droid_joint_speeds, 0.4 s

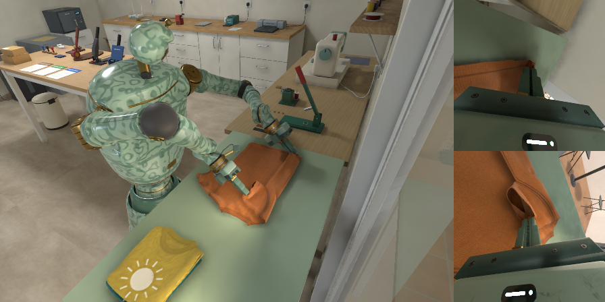R joints 128 2 -134 119 -160 80 43, 536 -35 832, 74 2 -67, 64 -34 69, 2. L joints 63 57 -60 117 52 -80 -3, 605 275 829, 72 1 -69, 69 6 72, 3. Torso joints 204. Base. Camera 836 -614 1492, -43 68 -59, 86 51 -4

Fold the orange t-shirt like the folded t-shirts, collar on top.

[-0.01, -0.06, 0.00, 0.07, -0.06, 0.10, 0.07, 1.00, 0.00, 0.00, 0.00, 0.00, 0.00, 0.00, 0.00, 1.00, 0.000, 0.000, 0.000, 0.000]
